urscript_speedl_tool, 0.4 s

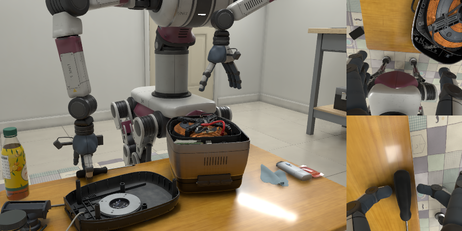R -283 473 1000, -1 100 0, -40 0 92, 41, tips 0 -30 129, 23 99 132, 0 29 131, -23 101 131. L 171 205 1197, 0 100 0, -88 0 -47, 126, tips 0 76 145, 23 -74 147, 0 -74 147, -23 -74 147. Camera 477, 0 26 97, 100 -1 0

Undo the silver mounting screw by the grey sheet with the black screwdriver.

speedl(in_tool([0.000, 0.000, 0.000, 0.00, 0.00, 0.00]), a=5) # right
rq_move(192) # right
set_thumb([0.000, 0.013, -0.002]) # right
set_index([0.000, 0.000, 0.000]) # right
set_middle([0.000, -0.012, -0.001]) # right
set_ring([0.000, 0.000, 0.000]) # right
speedl(in_tool([0.000, 0.000, 0.000, 0.00, 0.00, 0.00]), a=5) # left
rq_move(0) # left
set_thumb([0.000, 0.000, 0.000]) # left
set_index([0.000, 0.000, 0.000]) # left
set_middle([0.000, 0.000, 0.000]) # left
set_ring([0.000, 0.000, 0.000]) # left
